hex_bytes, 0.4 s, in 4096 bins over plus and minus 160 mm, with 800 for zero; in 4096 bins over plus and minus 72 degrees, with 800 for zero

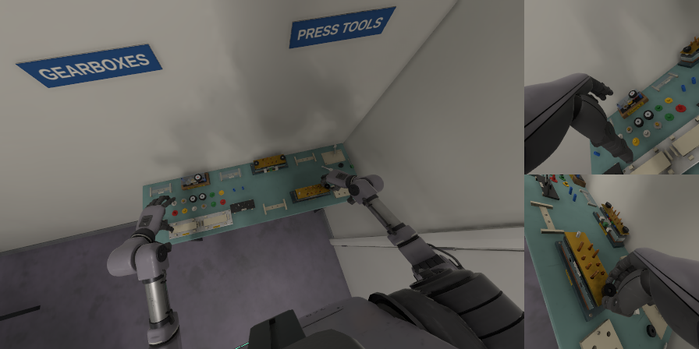R 327 849 267, 0 100 -1, -75 1 66, 20, tips 14 30 124, 22 66 125, 5 64 124, -11 40 62, -27 38 56. L -354 701 107, 1 97 23, 10 23 -97, 96, tips 15 12 123, 26 -105 124, 5 -106 125, -16 -106 122, -40 -102 103. Base. Camera 933, 0 93 36, 100 0 0

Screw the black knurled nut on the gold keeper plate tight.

8028057FA7FB7FD84FF1D8008008008008008008008008007FF8077D57FF8077DD800800800800800800000800800800800800800800800800800800800800800800800800800
